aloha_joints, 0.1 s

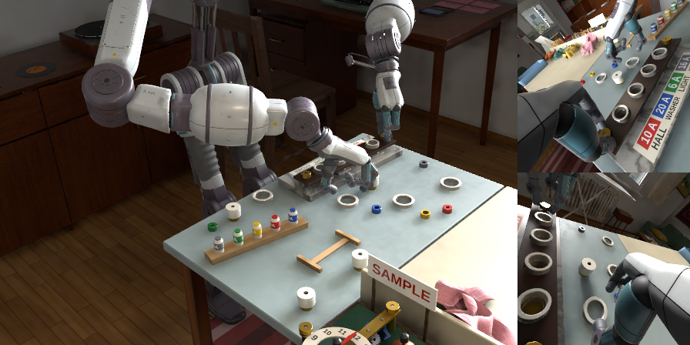R joints 55 47 -67 99 58 -45 -1, 645 -128 818, 1 0 -100, 65 76 1, 35, tips 23 20 140, 23 96 141, 9 54 93. L joints 52 56 -71 118 37 -49 33, 554 144 847, 1 0 -100, -82 58 -1, 7, tips 26 -39 153, 23 -77 155, 9 -56 79. Torso joints 549. Base. Camera 1504 -1176 1673, -65 57 -51, 68 73 -6
[0.913, 0.977, -1.235, 2.057, 0.644, -0.855, 0.571, 0.06, 0.026, -0.039, 0.153, 0.023, -0.077, 0.155, 0.009, -0.056, 0.079, 0.960, 0.814, -1.174, 1.736, 1.017, -0.785, -0.019, 0.29, 0.023, 0.020, 0.140, 0.023, 0.096, 0.141, 0.009, 0.054, 0.093, 0.549, 0.000, 0.000, 0.000]

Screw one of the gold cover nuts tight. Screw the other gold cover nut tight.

[0.976, 0.990, -1.288, 2.014, 0.823, -0.773, 0.339, 0.00, 0.018, -0.062, 0.145, 0.028, -0.051, 0.145, 0.009, -0.056, 0.079, 0.961, 0.811, -1.174, 1.734, 1.017, -0.786, -0.019, 0.30, 0.023, 0.019, 0.139, 0.023, 0.096, 0.141, 0.009, 0.055, 0.093, 0.549, 0.000, 0.000, 0.000]
